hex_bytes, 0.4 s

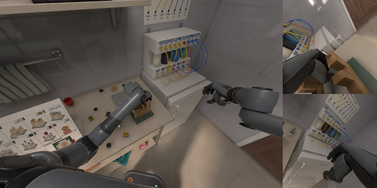R 363 402 356, 1 97 26, 1 -26 97, 38, tips 17 19 123, 26 74 125, 6 74 124, -15 74 121. L 32 579 457, -5 99 9, -85 1 -53, 14, tips 16 -31 123, 25 -62 124, 6 -62 124, -13 -40 66. Base. Camera 650, 0 73 68, 100 0 0

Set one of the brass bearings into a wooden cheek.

80080080080080080099A8008008008008008008008008008008008007977F246B800800800D9C800800800800800800800800800800800800800800800
